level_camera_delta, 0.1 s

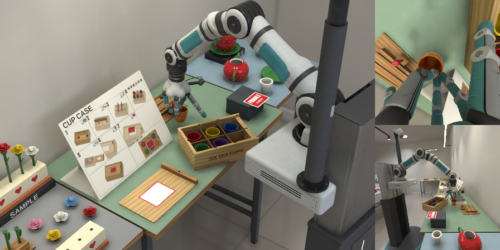R -51 1346 1932, -1 100 0, -61 -1 -79, 1, tips 0 -8 146, 106 -34 135, 6 6 147, -6 6 147, -105 -34 136. Base. Camera 1435, 0 59 81, 100 1 0

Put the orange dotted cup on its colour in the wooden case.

R529455493499527501499t500510494i496501504m492491493r508492493l506502504 B500500500
